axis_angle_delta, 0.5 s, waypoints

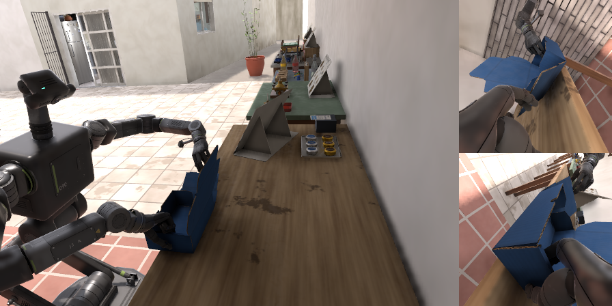R 523 -123 31, 52 0 -86, 0 100 0, 7, tips 15 35 124, 22 58 124, 6 56 124, -10 43 54, -22 42 51. L 521 306 60, 47 -34 -82, 1 93 -38, 80, tips 15 0 125, 24 -94 126, 6 -95 125, -10 -40 66, -21 -39 59. Base. Camera 910 -783 664, -22 88 -42, 97 21 -8

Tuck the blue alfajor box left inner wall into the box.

right position: -0.3 -0.1 -2.0; rotation: -0.13 0.99 0.01 1.2; gripper: 0.0; thumb: 0.2 1.1 -0.3; index: 0.0 0.0 0.0; middle: 0.0 -0.1 0.0; ring: 0.0 -0.1 0.2; little: 0.1 0.0 0.1
left position: 0.1 -7.9 3.6; rotation: 0.94 -0.19 0.28 0.1; gripper: 6.8; thumb: 0.0 -0.6 0.0; index: 0.0 0.8 0.0; middle: 0.0 0.9 0.0; ring: 0.0 0.0 0.1; little: 0.0 0.0 0.1
base: 0.0 0.0 0.1
